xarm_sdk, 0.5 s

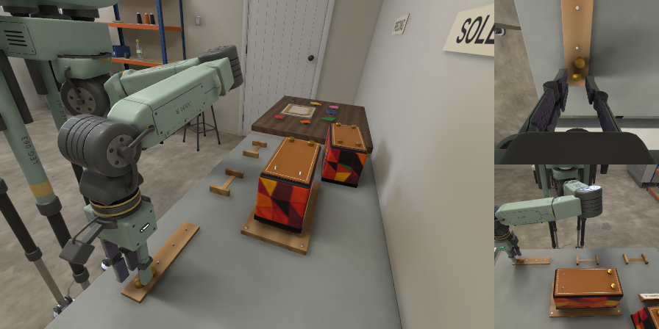R 556 -288 830, 0 0 -100, 100 -7 0, 29. Base. Camera 804 -490 1209, -23 84 -49, 95 30 6
arm.set_servo_cartesian([555.5, -287.8, 830.2, -179.8, 0.2, 86.1])
arm.set_gripper_position(202)
base.move(0.0, 0.0, 0.0)

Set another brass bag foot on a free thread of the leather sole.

arm.set_servo_cartesian([556.5, -288.1, 809.3, -180.0, -0.2, 86.1])
